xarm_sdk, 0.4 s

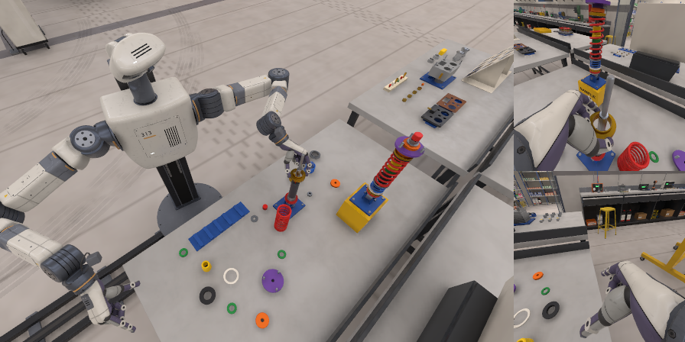R 594 -272 196, 20 57 -80, 94 -34 0, 72, tips 15 -12 123, 15 106 124, 6 43 74, -10 40 66, -21 39 60. L 475 395 256, 58 -27 -77, -42 -91 0, 35, tips 17 -13 124, 14 -81 125, 6 -45 62, -10 -43 56, -22 -42 51. Base. Camera 852 -33 987, -51 32 -80, 51 86 3
right.set_servo_cartesian([594.4, -271.9, 195.8, -180.0, -37.2, 70.2])
right.set_gripper_position(635)
right.move_thumb(15.2, -12.3, 123.0)
right.move_index(15.4, 105.6, 123.8)
right.move_middle(5.9, 43.4, 74.4)
right.move_ring(-9.8, 40.3, 65.9)
right.move_little(-21.4, 39.2, 59.9)
left.set_servo_cartesian([475.5, 395.4, 255.9, -179.7, -40.0, -25.1])
left.set_gripper_position(312)
left.move_thumb(16.7, -12.7, 124.1)
left.move_index(14.5, -81.0, 125.1)
left.move_middle(6.3, -44.9, 62.4)
left.move_ring(-10.1, -43.3, 55.6)
left.move_little(-21.8, -41.8, 50.6)
base.move(0.0, 0.0, 0.0)

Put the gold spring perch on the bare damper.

right.set_servo_cartesian([594.4, -271.7, 195.6, -180.0, -37.1, 70.2])
right.set_gripper_position(637)
right.move_thumb(14.9, -12.0, 123.1)
right.move_index(15.6, 105.7, 124.2)
right.move_middle(6.1, 43.7, 73.9)
right.move_ring(-9.9, 40.3, 65.8)
right.move_little(-21.2, 39.2, 59.8)
left.set_servo_cartesian([474.7, 395.0, 223.4, -179.7, -40.1, -25.0])
left.set_gripper_position(175)
left.move_thumb(15.7, -21.7, 124.2)
left.move_index(15.6, -72.2, 124.5)
left.move_middle(6.3, -44.9, 62.3)
left.move_ring(-10.2, -43.5, 55.4)
left.move_little(-21.3, -41.3, 51.1)
